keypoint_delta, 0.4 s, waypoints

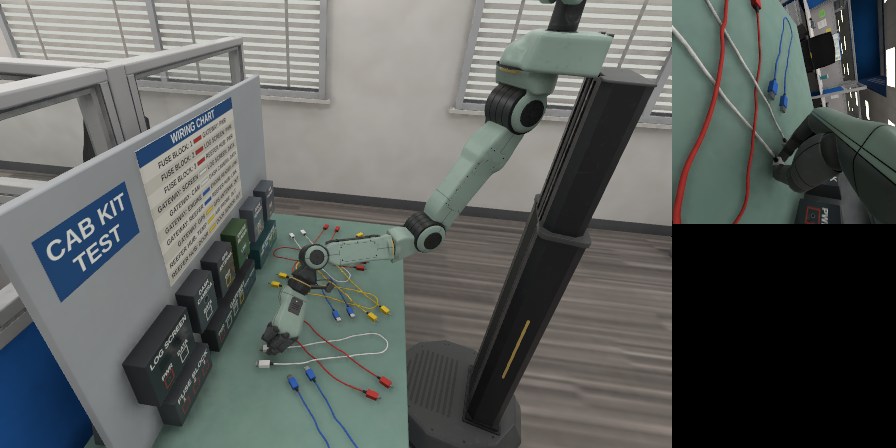R -145 796 653, -57 82 -5, 9 0 -100, 0, tips 20 45 148, 21 72 151, 8 52 79, -13 50 70. Base. Camera 816, 2 53 85, 100 -4 0

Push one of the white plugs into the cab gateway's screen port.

R482464513503501514499501514t503520493i504477491m500501496r500501497 B500500500
